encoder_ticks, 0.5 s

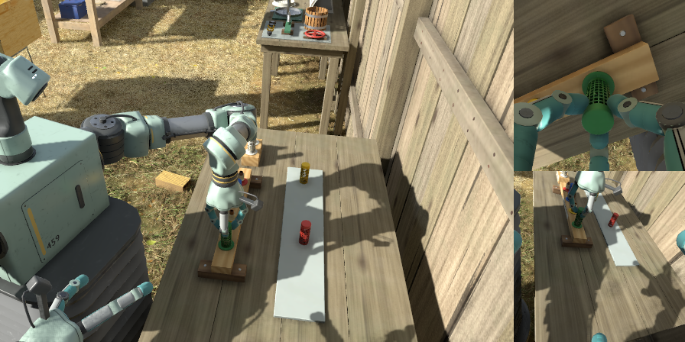R joints 40 53 0 130 -88 90 -124, 363 -162 280, 15 92 -35, 97 -20 -12, 142, tips 0 -82 147, 71 41 147, -71 41 147. L joints 80 53 -65 133 -134 135 -40, 366 236 114, 2 0 -100, 36 -93 1, 20, tips 0 17 145, 16 -10 145, -16 -9 145. Torso joints 352. Base. Camera 711 -477 877, -29 75 -59, 92 38 4
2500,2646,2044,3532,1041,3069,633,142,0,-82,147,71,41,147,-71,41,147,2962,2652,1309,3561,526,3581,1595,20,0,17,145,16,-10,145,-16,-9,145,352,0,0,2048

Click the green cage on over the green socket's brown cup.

2499,2646,2044,3533,1042,3068,633,142,0,-82,147,71,41,147,-71,41,147,2963,2654,1310,3561,526,3580,1595,25,0,20,145,19,-11,145,-19,-11,145,353,0,0,2048
